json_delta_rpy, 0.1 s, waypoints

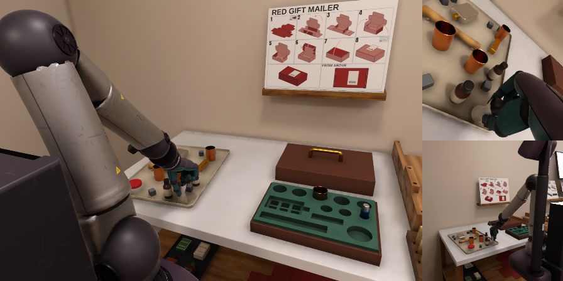R 414 113 51, 0 0 -100, 100 -2 0, 7, tips 15 30 124, 16 59 126, 6 44 73, -10 40 65, -22 39 59. Base. Camera -203 -313 521, 82 42 -39, 42 -90 -7

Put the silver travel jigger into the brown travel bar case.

{"arm": {"position": {"x": 1.2, "y": -5.8, "z": 34.3}, "rotation": {"roll": 0.3, "pitch": 0.4, "yaw": 0.0}, "grip": 0.00, "thumb": {"thumb_x": 1.9, "thumb_y": 11.8, "thumb_z": -2.9}, "index": {"index_x": 2.0, "index_y": -11.5, "index_z": -4.0}, "middle": {"middle_x": 0.0, "middle_y": 0.0, "middle_z": -4.0}, "ring": {"ring_x": 0.0, "ring_y": 0.0, "ring_z": -4.3}, "little": {"little_x": 1.4, "little_y": 0.5, "little_z": -4.2}}, "base": {"forward": -0.1, "left": -0.2, "turn_left": 0.0}}
